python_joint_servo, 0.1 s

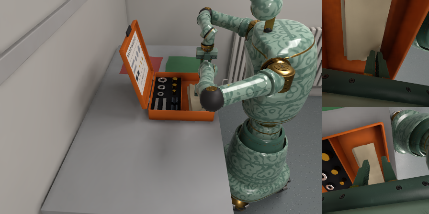R joints 110 34 -88 130 -119 111 -31, 374 -102 136, 1 0 -100, -100 -2 -1, 28. L joints 102 34 -101 129 -128 98 -23, 376 108 39, 0 0 -100, -100 -2 0, 4. Torso joints 226. Base. Camera 473 1160 861, 10 -78 -62, -99 -10 -2
right.servo_j([1.918, 0.593, -1.534, 2.272, -2.069, 1.932, -0.538])
right.gripper.move(0.028)
left.servo_j([1.786, 0.598, -1.763, 2.257, -2.227, 1.710, -0.402])
left.gripper.move(0.004)
torso.move(0.226)
base.move(0.000, 0.000, 0.000)

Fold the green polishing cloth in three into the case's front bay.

left.servo_j([1.829, 0.610, -1.731, 2.269, -2.177, 1.738, -0.423])
left.gripper.move(0.017)
